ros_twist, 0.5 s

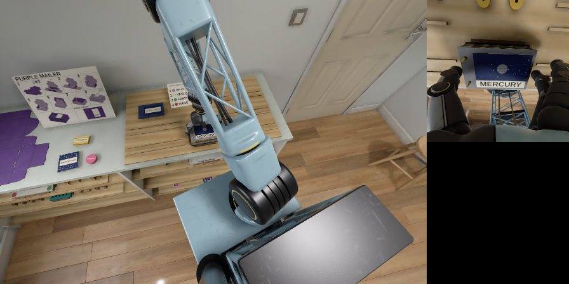R 522 -22 74, 0 0 -100, -26 -97 0, 151, tips 0 -89 175, 30 111 167, 0 85 178, -30 110 168. Camera -1 174 939, 44 -21 -87, -44 -90 0

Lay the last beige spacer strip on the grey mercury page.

twist: {linear: {x: 0.104, y: -0.042, z: 0.076}, angular: {x: 0.00, y: 0.00, z: 0.63}}
gripper: {position: 0.152}
thumb: {thumb_x: 0.000, thumb_y: -0.008, thumb_z: 0.001}
index: {index_x: 0.000, index_y: 0.021, index_z: -0.016}
middle: {middle_x: 0.000, middle_y: 0.010, middle_z: 0.000}
ring: {ring_x: 0.000, ring_y: 0.025, ring_z: -0.017}
